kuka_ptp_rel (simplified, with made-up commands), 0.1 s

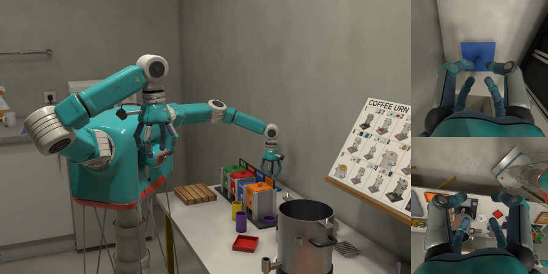R joints 110 99 -69 111 125 -114 -45, 312 -393 478, 0 0 -100, 0 100 0, 60, tips 0 -37 123, 36 0 123, 0 36 123, -36 0 123. L joints 57 77 -78 58 -76 68 -99, 458 622 86, 0 -1 -100, 0 -100 1, 32, tips 0 23 123, 22 0 123, 0 -22 123, -23 0 123. Torso joints 453. Base. Camera 770 -1399 784, -30 92 -24, 95 30 -2

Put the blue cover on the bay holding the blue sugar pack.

R: GRIP(59.5)
L: PTP_REL {A1 -0.83, A2 -1.52, A3 0.05, A4 -2.12, A5 0.15, A6 -0.76, A7 -1.02}
